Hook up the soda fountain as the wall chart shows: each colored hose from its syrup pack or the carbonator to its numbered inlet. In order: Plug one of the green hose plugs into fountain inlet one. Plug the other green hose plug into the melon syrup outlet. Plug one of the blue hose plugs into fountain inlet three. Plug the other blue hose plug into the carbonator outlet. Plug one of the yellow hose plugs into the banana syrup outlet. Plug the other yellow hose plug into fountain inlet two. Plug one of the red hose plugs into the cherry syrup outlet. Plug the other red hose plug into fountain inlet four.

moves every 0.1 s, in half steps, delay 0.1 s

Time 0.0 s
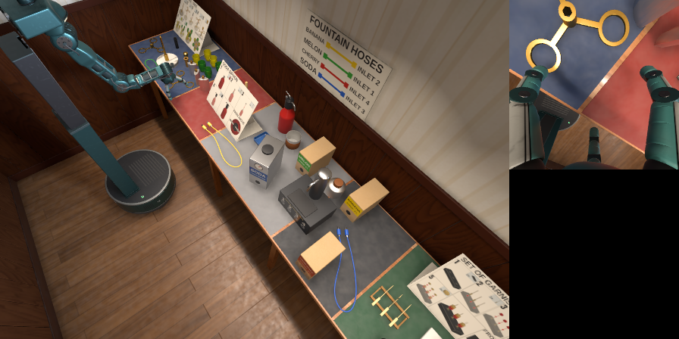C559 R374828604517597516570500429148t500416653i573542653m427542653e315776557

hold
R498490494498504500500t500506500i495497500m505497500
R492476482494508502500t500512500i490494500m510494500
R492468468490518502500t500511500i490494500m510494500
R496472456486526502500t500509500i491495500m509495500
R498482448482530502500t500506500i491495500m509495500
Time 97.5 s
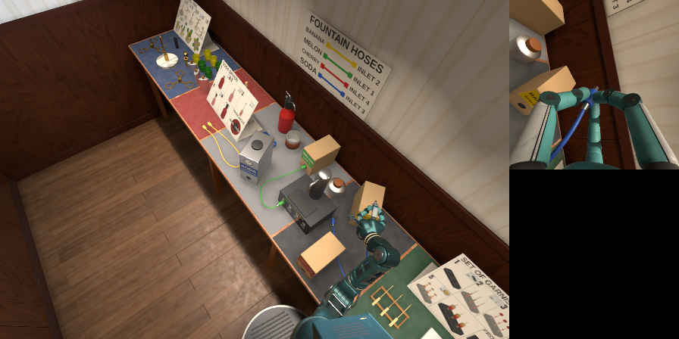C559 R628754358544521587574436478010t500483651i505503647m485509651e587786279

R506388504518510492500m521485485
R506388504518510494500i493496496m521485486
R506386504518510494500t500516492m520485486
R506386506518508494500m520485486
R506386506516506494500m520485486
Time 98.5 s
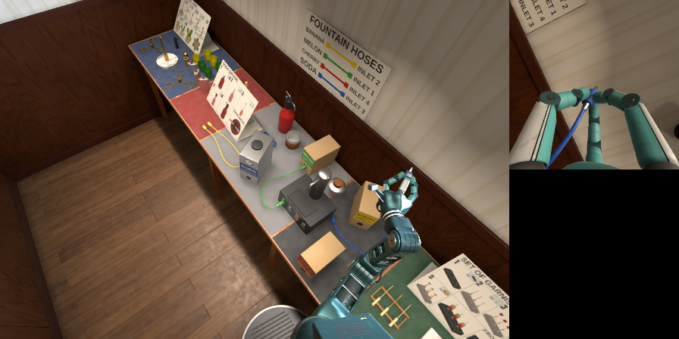C559 R632693360557490582562440450010t500483651i505503647m485509651e601755296

R508388504516502496500t499515492i496497498m518485487
R508388504516500496500t499515492m518484487
R508388504516500496500t499515492m517484487
R506386504516500496500t499515492m517484487
R504386504514500496500t499518491i493496496m520483485
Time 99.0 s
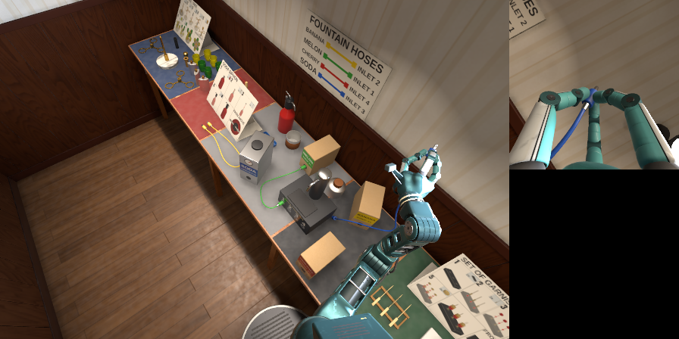C559 R634662362557477579560446441011t500483651i506503647m485509651e606734300

R502386506514500494500t499517491i495497497m519483486
R500388506514498494500t499519490i493496496m521482484
R498388508514496496500t499521488i491494494m523481481
R494386508514496496500t499521487i490494493m525480480
R486388510514496496500t499521488m524480481
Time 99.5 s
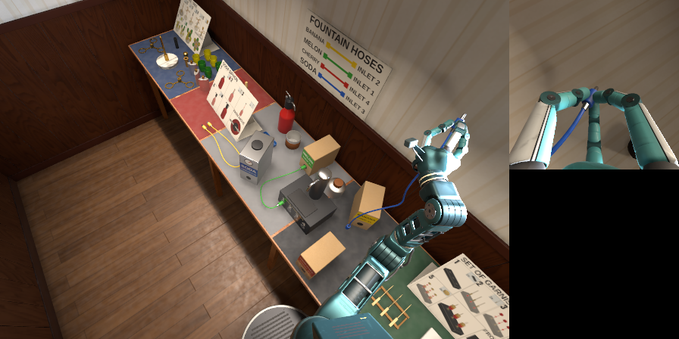C559 R635632364555465576559452435010t500483651i506503647m485508651e606711301

R478392512512494494500t499522487m525480480
R472406514510492494500t499523486i489493492m526479478
R470426514506492496500t499523487m526479478
R480456508504496498500t499523486i489494493m526479478
Rt499523486m527478477
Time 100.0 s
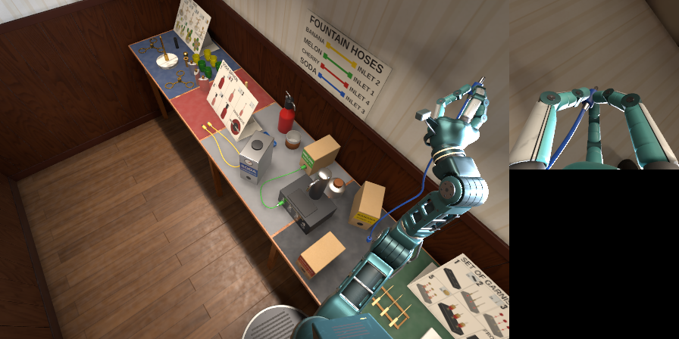C559 R628607367549457576561455435010t500484651i505503647m485508651e599689299

R502500500t499523486m527478477
Rt499523486m527478477
Rt499523486m527478477
Rt499523486i490494494m527478477
Rt499523486m527478477
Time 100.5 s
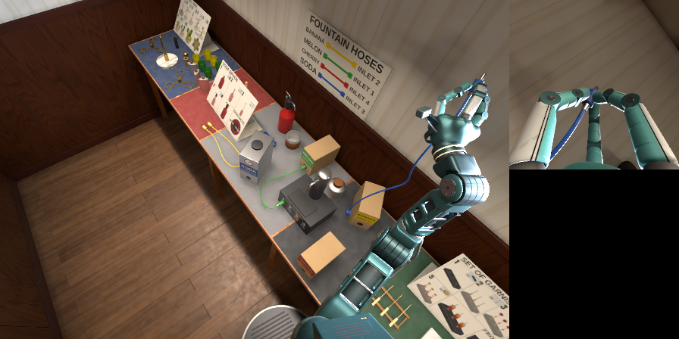C559 R629607367549456575561455434010t500484651i505503647m485508651e598688299

Rt499523486m527478476
Rt499522487i491495494m526478477
Rt499522487i491495495m526478478
Rt499523487m526478478
Rt499523486i492495495m526478478
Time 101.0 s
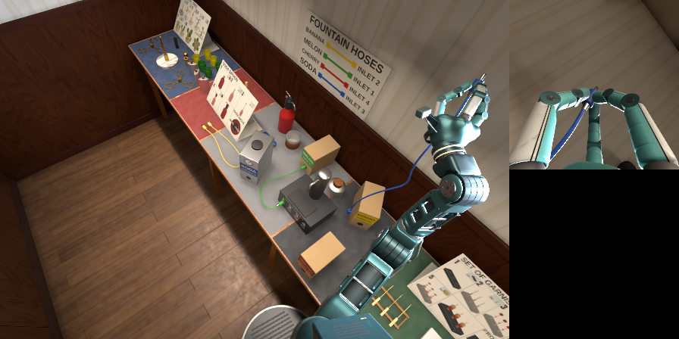C559 R629607367549456575561455434009t500484651i505503647m485508651e599688299

Rt499522487m525478479
Rt499522487i493496496m524478479
Rt499522487m525478479
Rt499522487m525478478
Rt499522487i494496496m525478478
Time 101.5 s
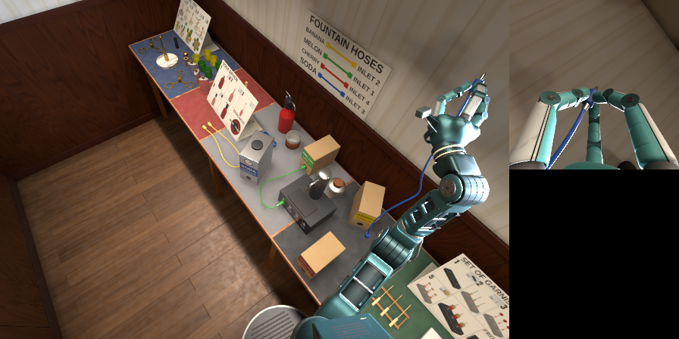C559 R628607367549456575561455434010t500484651i505503647m485508651e599688299

Rt499522488m524478479
Rt499522487i494497497m525478479
Rt499522487m526477478
Rt499523487m525477478
Rt499522487m525477478
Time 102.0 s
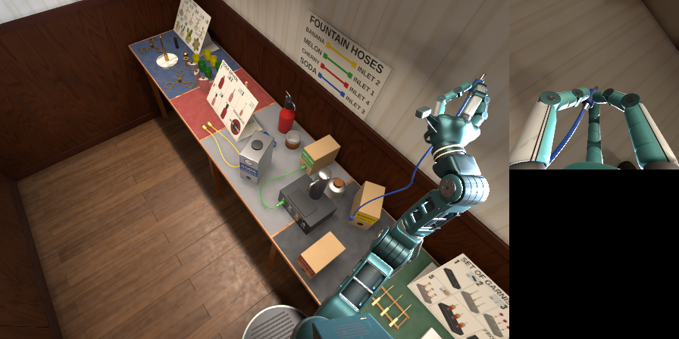C559 R628607367549456575561455434010t500484651i505503647m486508651e599688299

Rt498522487m524477479
Rt498522487m524477479
Rt498522487m525477478
Rt498522487m525477478
Rt498522487i495497498m525477478
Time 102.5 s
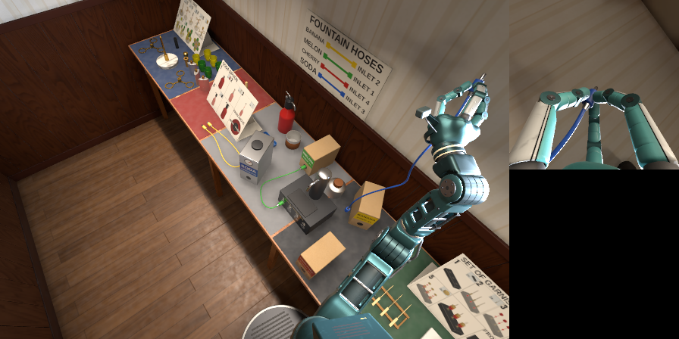C559 R628607367549456575561455434010t500484651i505503647m485508651e599688299

Rt498522487m525477478
Rt498522487m524477479
Rt498522487m524477479
Rt498522487i496498498m523477479
Rt498521487m523477479
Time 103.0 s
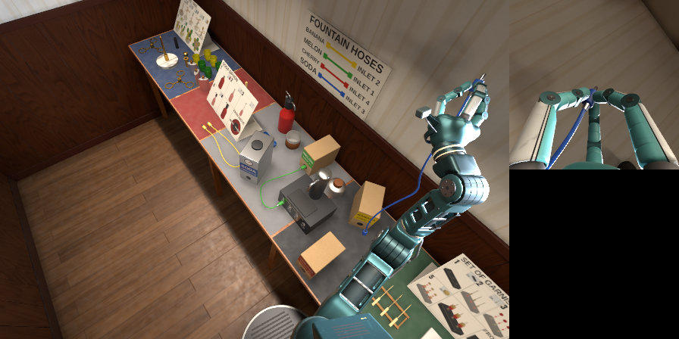C559 R629607367549456575561455434010t500484651i506503648m485508651e599688299

Rt498521487m523477479
Rt498522487m524476478
Rt498524486i495497498m526475476
Rt498524486m526475476
Rt498523487m525476478
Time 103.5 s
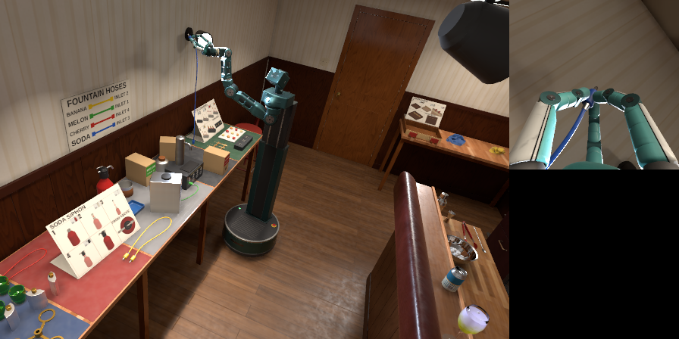C532 R416608785410456498520455587010t500484651i506503648m486508651e489689799

Rt498522487i496498498m524476478
Rt498522487m524476478
Rt498522487i497499499m523476479
Rt498522487m523476479
R501500498t498522487m524476478
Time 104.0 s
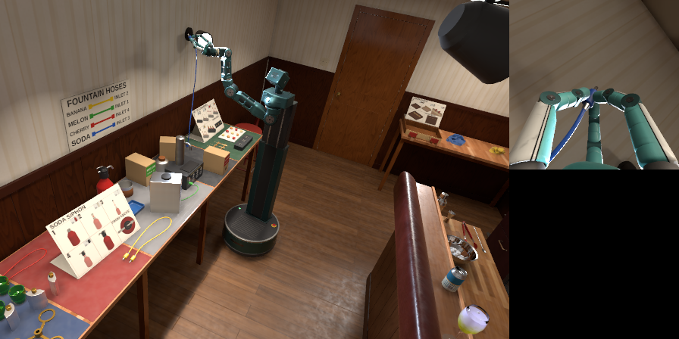C532 R416608785410456498520455587010t500484651i506503648m485508651e489689799

R510498482500496500500t498522487m524476478
R525498459501492498500t498522487m523476478
R542496435501486496500t498522487m523476478
R556496415501482496500t498522487m523476478
R567496410501480496500t498522487m524476478
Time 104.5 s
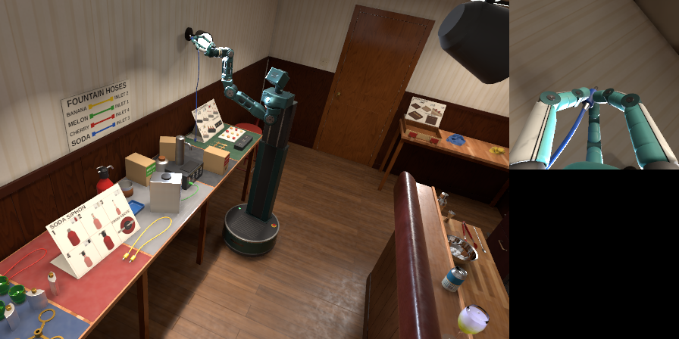C532 R422608775410458491513455588010t500484651i506503648m486508651e488689795

R570498412502480494500t498522487m524476478
R574500417502478494500t498522487m524476478
R577500419501478496500t498522487m523476478
R576502421501478496500t498522487m523476478
R577502419502478494500t498522487m523476478
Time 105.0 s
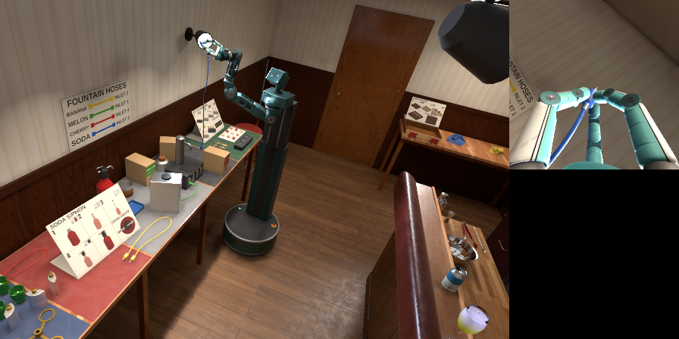C532 R441608752411462474494454589010t500484651i506503648m486508651e489688784

R575502418503478495500t498522487m523476478
R574502417502476497500t498522487m524476478
R569504414502474497500t498520489i499500500m521478482
R566504412502474497500t498521488i498499499m522477480
R561504408501474498500t498519490i500500501m520479483
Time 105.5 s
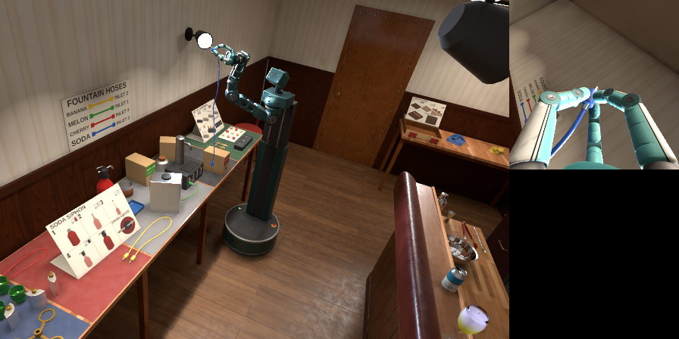C532 R460609729418466455473453584010t500484651i506504648m486508651e492686769

R556504405500474500500t499517491i501501501m518481485
R552504402500476500500t499520489i497499499m522479482
R549506400500476500500t499522487i494497496m524478479
R546510401500476500500t498523486i492496495m525477478
R542514400499476502500t498522488m524478480
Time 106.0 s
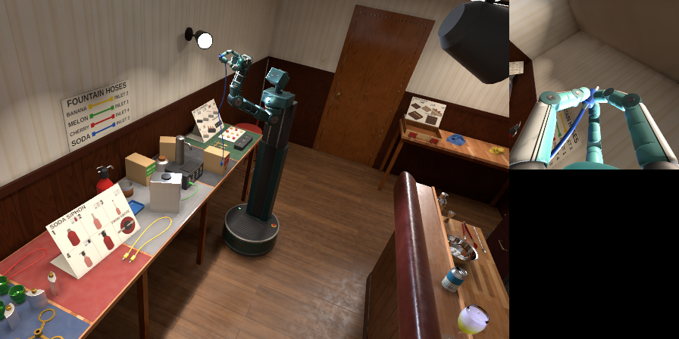C532 R475610703430466438455453576011t500484651i507504649m486508651e499687750

R539520401499476502500t498522487m524478479
R536532401500478500500t498522487m524477479
R532548408500482500500t498522487m524477479
R528564417501484498500t498522487m524477479
R519582433505488496500t498522487m524477479
